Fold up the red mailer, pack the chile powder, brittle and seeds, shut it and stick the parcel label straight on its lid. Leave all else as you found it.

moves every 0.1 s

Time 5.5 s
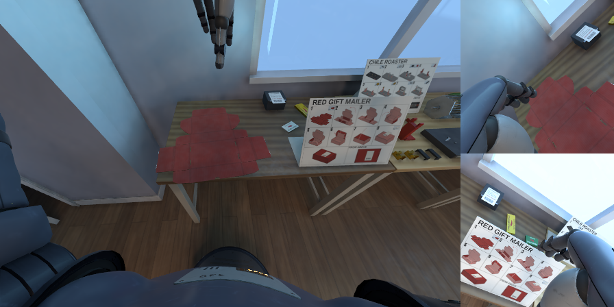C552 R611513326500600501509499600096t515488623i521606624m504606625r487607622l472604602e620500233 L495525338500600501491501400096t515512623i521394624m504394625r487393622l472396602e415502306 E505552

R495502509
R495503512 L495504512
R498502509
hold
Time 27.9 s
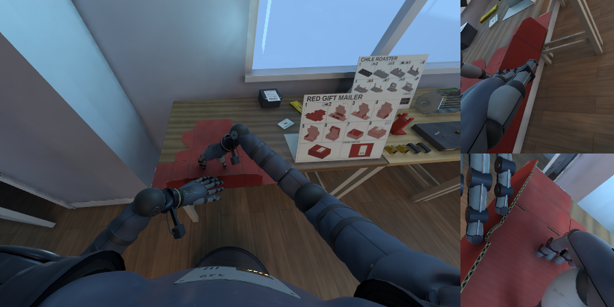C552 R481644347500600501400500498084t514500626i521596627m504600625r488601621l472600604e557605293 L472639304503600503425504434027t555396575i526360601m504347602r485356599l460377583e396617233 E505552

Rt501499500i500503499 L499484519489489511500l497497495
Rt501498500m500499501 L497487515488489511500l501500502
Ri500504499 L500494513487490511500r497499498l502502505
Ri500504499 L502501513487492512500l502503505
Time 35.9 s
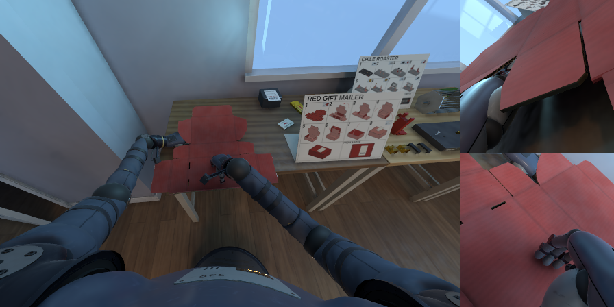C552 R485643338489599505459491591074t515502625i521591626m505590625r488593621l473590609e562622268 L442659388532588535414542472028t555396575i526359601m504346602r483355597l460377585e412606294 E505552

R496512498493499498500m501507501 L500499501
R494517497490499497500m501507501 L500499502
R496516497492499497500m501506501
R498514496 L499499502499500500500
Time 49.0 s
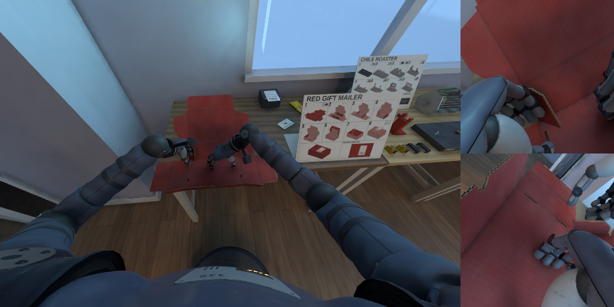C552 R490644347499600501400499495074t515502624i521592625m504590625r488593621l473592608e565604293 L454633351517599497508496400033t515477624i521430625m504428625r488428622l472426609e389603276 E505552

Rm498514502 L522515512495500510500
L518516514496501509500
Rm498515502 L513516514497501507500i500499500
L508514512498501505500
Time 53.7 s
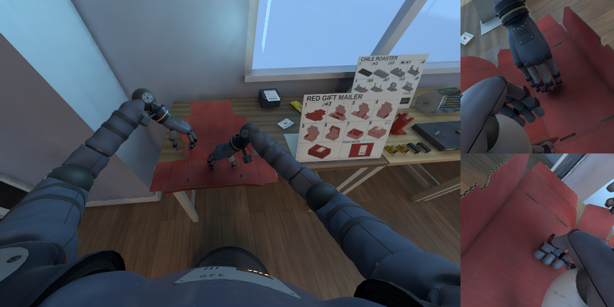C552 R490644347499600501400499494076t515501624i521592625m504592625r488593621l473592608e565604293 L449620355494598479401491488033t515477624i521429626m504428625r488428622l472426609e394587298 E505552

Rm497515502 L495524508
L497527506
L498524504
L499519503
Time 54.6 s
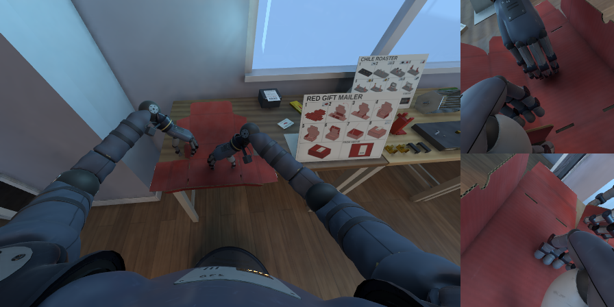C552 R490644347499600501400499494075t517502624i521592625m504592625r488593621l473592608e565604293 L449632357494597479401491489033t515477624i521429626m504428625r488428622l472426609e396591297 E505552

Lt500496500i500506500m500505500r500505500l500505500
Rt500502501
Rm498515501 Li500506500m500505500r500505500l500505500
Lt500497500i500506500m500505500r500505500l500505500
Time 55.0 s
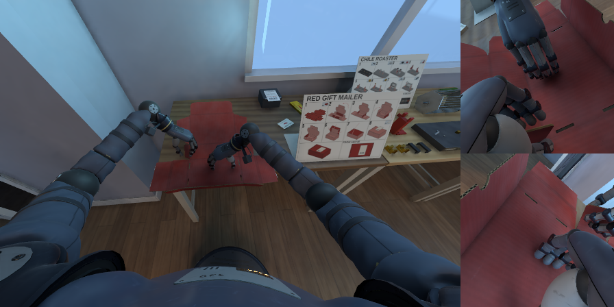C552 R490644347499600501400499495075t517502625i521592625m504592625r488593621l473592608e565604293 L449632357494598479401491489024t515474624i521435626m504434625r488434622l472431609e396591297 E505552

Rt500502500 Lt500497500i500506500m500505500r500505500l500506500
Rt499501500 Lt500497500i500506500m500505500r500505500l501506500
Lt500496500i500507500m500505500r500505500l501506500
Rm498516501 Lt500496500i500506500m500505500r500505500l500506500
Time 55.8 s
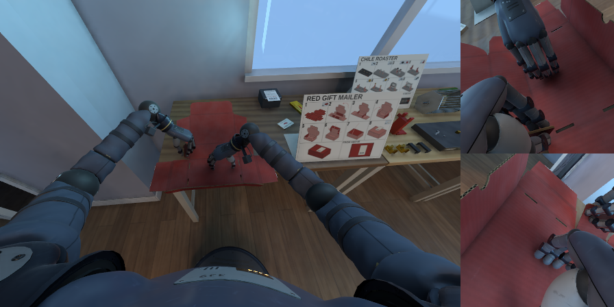C552 R490644347499600501400499495075t516502624i521592625m504592625r488593621l473592608e565604293 L449632357494598479401491489003t515466624i521449625m504446626r488446622l472446610e396591297 E505552

Lt500495500m500504500
Rt498500500 Lt501494498i500503499m500501499r500502499l500504500
Lt502485495i499507497m500503498r500503498
Lt503476490i499512495m501505497r501505498l501502499
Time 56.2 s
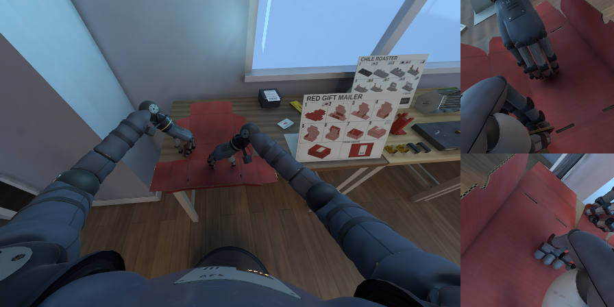C552 R490644347499600501400499495074t515502624i521592625m504592625r488593621l473592608e565604293 L449632357494598479401491489000t515464624i521451625m504448625r487447622l471448610e396591297 E505552

Lt503476490i499512495m501505497r501504498l502503499
Lt503475490i498513495m501506497
Lm500506497
hold
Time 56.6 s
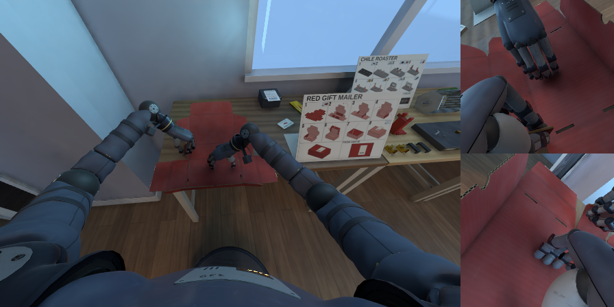C552 R490644347499600501400499495074t515503624i521592625m504592625r488593621l473592608e565604293 L449632357494598479401491489000t514464624i517452625m505449624r488448621l471448610e396591297 E505552

Rm499516501 Li502513494
Rt498499500 Lt504475489m500505498r500503499l502503499
hold
L500504499502500501500
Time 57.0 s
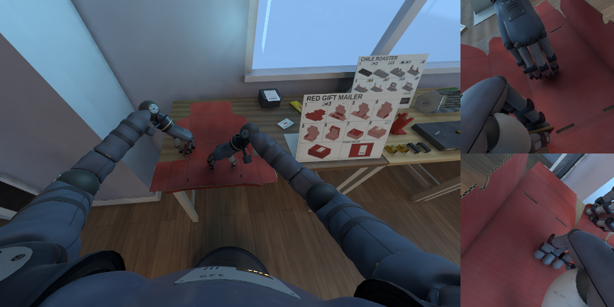C552 R490644347499600501400499495074t515502624i521592625m504592625r488593621l473592608e565604293 L449632357494598479401491489000t515463624i521452625m504449625r487448622l472449610e396591297 E505552

L502506492506500501500i499512495
L502509486508499501500
Rt497499500 L502512485508498501500
L503515486508496501500
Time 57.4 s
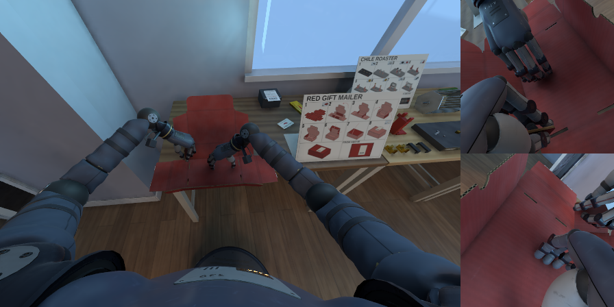C552 R490644347499600501400499495075t515502624i521592625m504592625r488593621l473592608e565604293 L451634352492599492401491487000t515464624i526453625m504450624r487449621l473450610e391593290 E505552

Rt498499500 L503517487508495501500m500503499l499502499
L503519489507494501500
L503520491507494502500t504475489i493512494
L503522492507494502500
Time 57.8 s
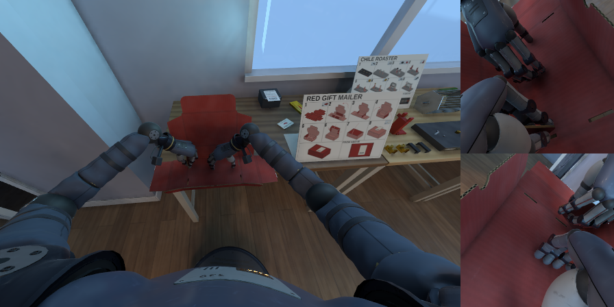C552 R490644347499600501400499495075t514502624i521592625m504592625r488593621l473592608e564604293 L453640347489599505403491478000t515463624i526451625m504450624r487449621l473450609e386595282 E505552

L502522494507494502500i493514493l500501500
L501519497505495501500
L499515500t504476490i495517492
Rt499498500 L498512502
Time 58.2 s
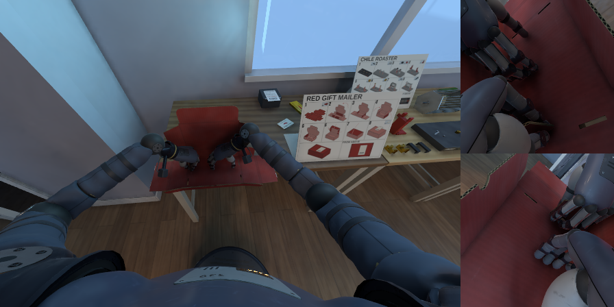C552 R490644348499600501400499495075t514502624i521592625m504592625r488593621l473592608e564604293 L454644346488598512404491472000t514462623i520450625m504449625r487449621l473451609e384597278 E505552

L497513503i499515493
L497513503
Rt500498500 Lt504476490i500513494m501505497
L496513504
Rt501499500
Rt501497500i500502500m499518500r500501500l500503499
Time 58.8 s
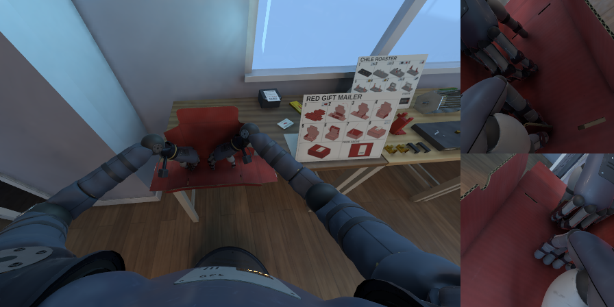C552 R490644348499600501400499495076t514501625i521592625m503592625r488593621l473592608e564604293 L454644346488599512404492472000t513463624i518451625m504450624r487450621l473451609e384597278 E505552

R501511500t501491499i500507500m500525498r500507500l500508497
R504500499t501489499i500507500m500526498
R507483498t501494500m501524498
R510462499t501500500m501501499l499503499
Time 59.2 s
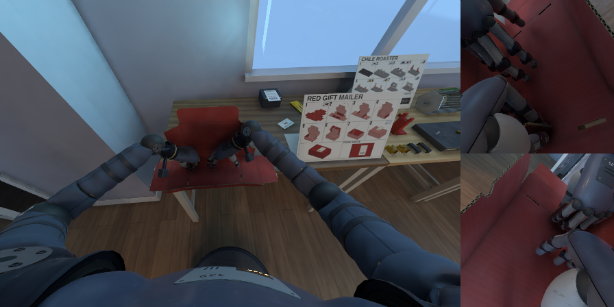C552 R493639346502600500400502495096t515492624i521599625m504618623r488599621l473598606e567603293 L454644345489599511404492472000t513463624i518451625m504450624r488450621l473451609e385597277 E505552

R516460499498505499500m501487502
R523471498497512500500t500502500m500484502
R526483498495516501500m500487501
R525491499495518502500
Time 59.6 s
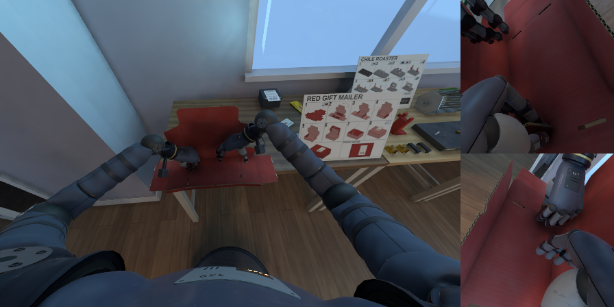C552 R503627344501600495401501513091t515494624i521599625m504601625r488599621l472600605e576602292 L454644346488599511404492472000t513463624i518451625m504450624r488450621l473451609e384597277 E505552

R524495500495518502500
R523496499495518502500
R523496499494518502500
R524496499495518502500
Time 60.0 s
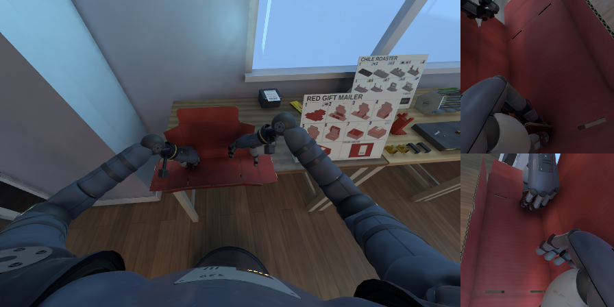C552 R513624342495599489408500539090t515494624i521599625m504600625r488599621l472600605e585604285 L454644346488599511404492472000t513463624i518451625m504450624r488450621l473451609e384597277 E505552

R524496499495518502500
R524496499495518502500
R523496500495518502500
R522498502495518502500
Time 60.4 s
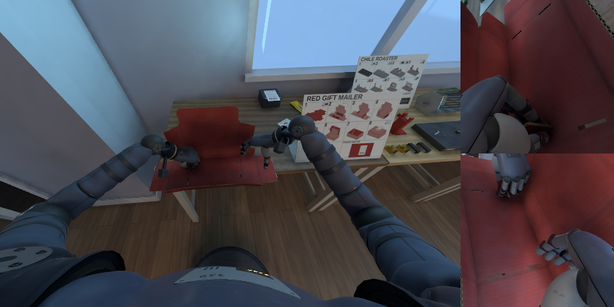C552 R523621340488598485422500563090t515494624i521599625m504600625r488599621l472600605e593606278 L454644346488599511404492472000t513463624i518451625m504450624r488450621l473451609e384597277 E505552

R519500505496517503500
R516502507496517504500
R514504510496518504500
R513504511497518504500
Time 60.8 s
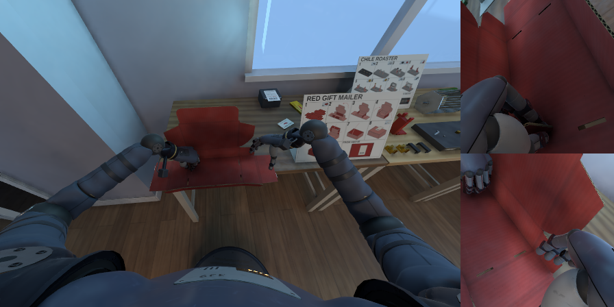C552 R530622343477596484442500581090t515494624i521599625m504600625r488599621l472600605e597607272 L454644346488599511404492472000t513463624i518451625m504450624r488450621l473451609e384597277 E505552

R513505512497517505500
R513506512497517505500
R512506512497518505500
R512505511498518504500
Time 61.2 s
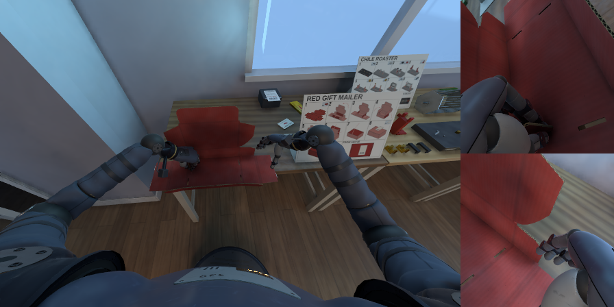C552 R536623347466593488465499594090t515494624i521599625m504600625r488599621l472600605e598609267 L454644346488599511404492472000t513463624i518451625m504450624r488450621l473451609e384597277 E505552

R512505512498518504500
R512507513497518505500
R505517519497515504500
R496530527498510502500
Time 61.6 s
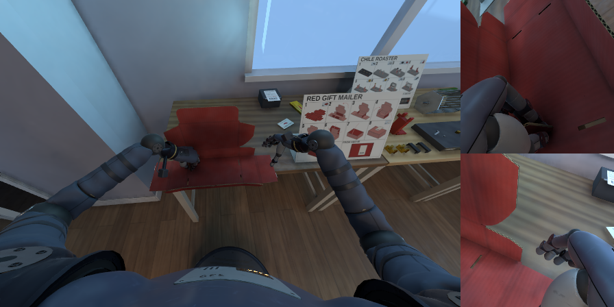C552 R539628353458591494488501599090t515494624i521599625m504600625r488599621l472600605e596612265 L454644346488599512404492472000t513463624i518451625m504450624r488450621l473451609e384597277 E505552

R483534527499505501500
R471530520
R466521511
R469512504
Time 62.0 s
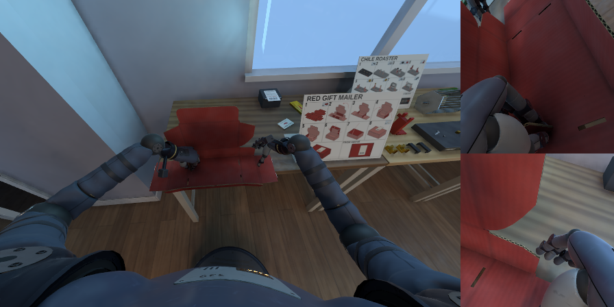C552 R528638359457590495491502600090t515494624i521599625m504600625r488599621l472600605e586616268 L454644346488599511404492472000t513463624i518451625m504450624r488450621l473451609e384597277 E505552

R479505494
R489503483
R493502476
R491502473
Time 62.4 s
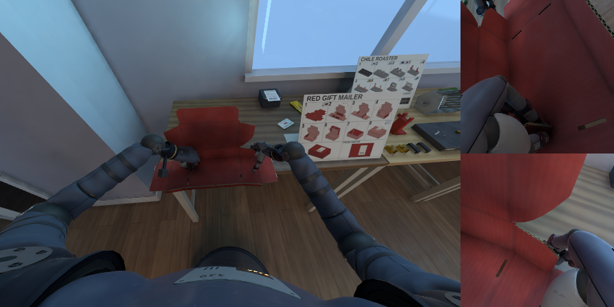C552 R523639351457590495491501600091t515494624i521600625m504600625r488599621l472600605e584619264 L454644346488599511404492472000t513463624i518451625m504450624r488450621l473451609e384597277 E505552

R483502476
R473502482
R469502488
R471501492
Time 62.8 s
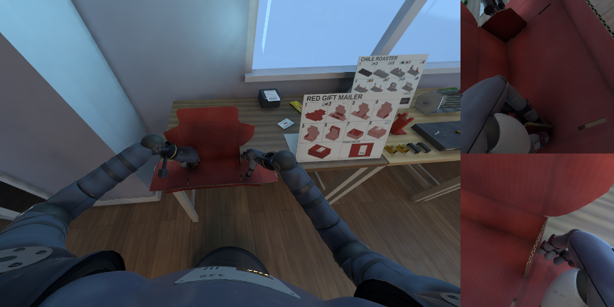C552 R513639343457590495491501600091t515494624i520600625m504600625r488599621l472600605e581622260 L454644346488599511404492472000t513463624i518451625m504450624r488450621l473451609e384597277 E505552

R487501497
R509502503i502499500
R531502508
R544502511i501500500
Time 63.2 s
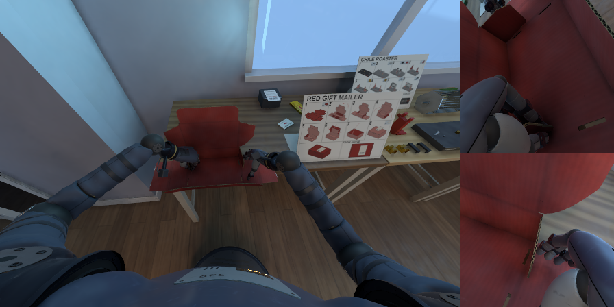C552 R519639343458590495491501600090t515494624i522599625m504600625r488599621l472600605e583622259 L454644346488599511404492472000t513463624i518451625m504450624r488450621l473451609e385597277 E505552

R550502507501501500500
R549502501502504499500i499501500
R538502487504509498500
R522502473507513497500
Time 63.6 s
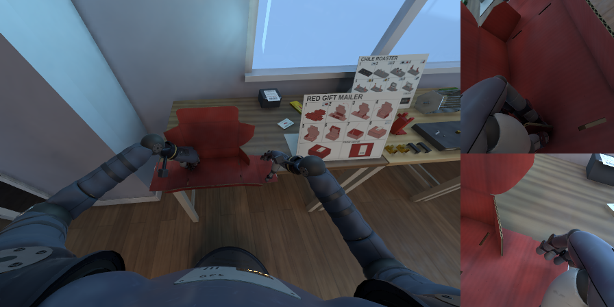C552 R538639340459591504500496600091t515494624i521600625m504600625r488599621l472600605e594619249 L454644345488599511404492472000t513463624i518451625m504450624r488450621l473451609e384597277 E505552

R503502467508514497500
R487503471506512497500
R478504482504508498500
R474505494
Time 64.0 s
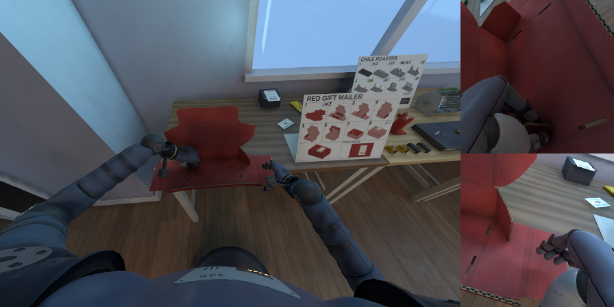C552 R533640330463591518515487598091t515494624i521600625m504600625r488599621l472600605e589624232 L454644346488599512404492472000t513463624i518451625m504450624r488450621l473451609e385597277 E505552

R480504507500501499500
R489503518
R495502525499500500500
R496501528
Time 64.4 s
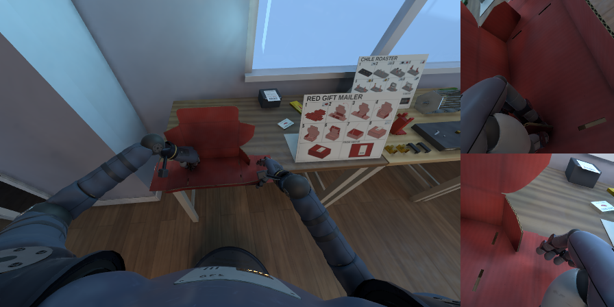C552 R529640336464592517515487598091t515494624i521600625m504600625r488599621l472600605e583626238 L454644346488599512404492472000t513463624i518451625m504450624r488450621l473451609e384597277 E505552

R493501529499498500500
R488502527498496500500
R482503523498495500500
R477502519498494500500
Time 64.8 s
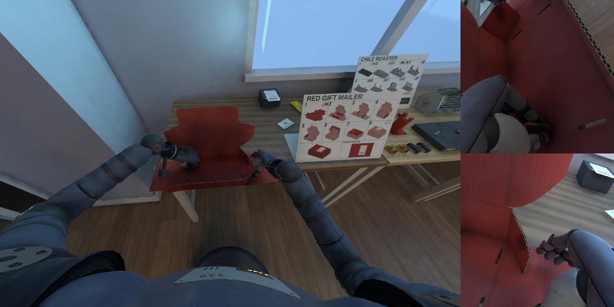C552 R523641346463592513509490599092t514493624i521600625m504600625r488599621l472600605e579625249 L454644346488599512404492472000t513463624i518451625m504450624r488450621l473451609e384597277 E505552

R481502512t501502501
R491501506499498500500e499498508
hold
hold
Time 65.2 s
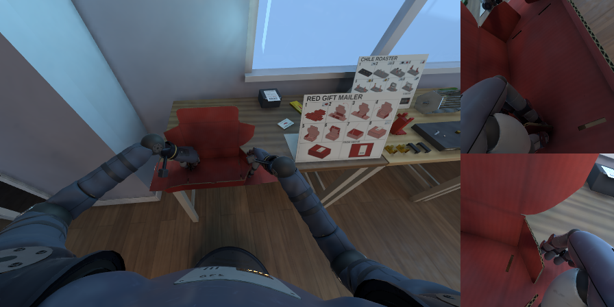C552 R520641348463592511505491599091t514494625i521600625m504600625r488599621l472600605e578625254 L454644346488599512404492472000t513463624i518451625m504450624r488450621l473451609e384597277 E505552

Rt502501500
R499502503
R496502503t503501500
R486502504499498498500
R476502503498495497500
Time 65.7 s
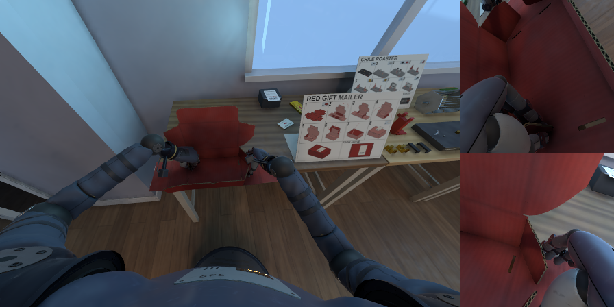C552 R518641348463592510504491599090t515495624i521600625m504600625r488599621l472600605e576625255 L454644346488599512404492472000t513463624i518451625m504450624r488450621l473451609e384597277 E505552

R471501502497495496500
R471501500497495495500
R470501497497495495500e489495518
R469501495497495494500t502499500e495492522
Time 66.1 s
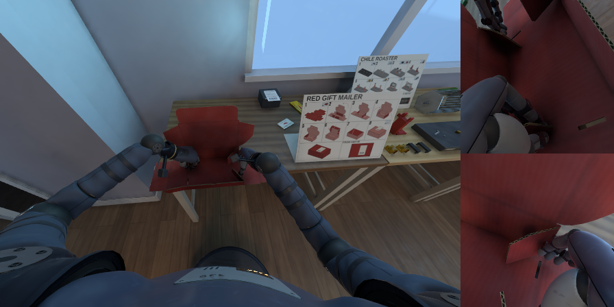C552 R506641347469595504496495600089t515496625i519599625m504600625r488599621l472600605e571624262 L454644346488599512404492472000t513463624i518451625m504450624r488450621l473451609e384597277 E505552

R473501495496496494500i503500500e496490524
R477501495496497494500t502498500e495491521
R482501496497498495500i501500500e493494515
R487501498498499497500i499501500e492497509
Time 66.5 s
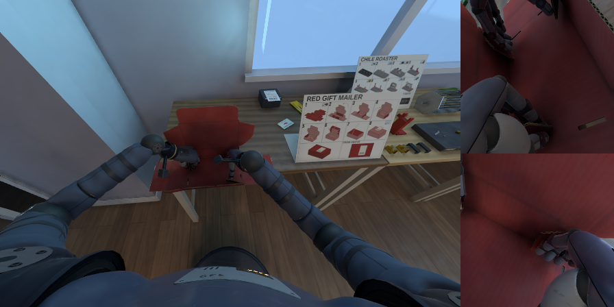C552 R497641343477597498492500600089t516495625i522599625m504599625r488599621l472600605e568620271 L454644346488599512404492472000t513463624i518451625m504450624r488450621l473451609e384597277 E505552

R493501500498499498500
R500501502499499499500
R510501506500498501500t500499500
R521501510499497503500
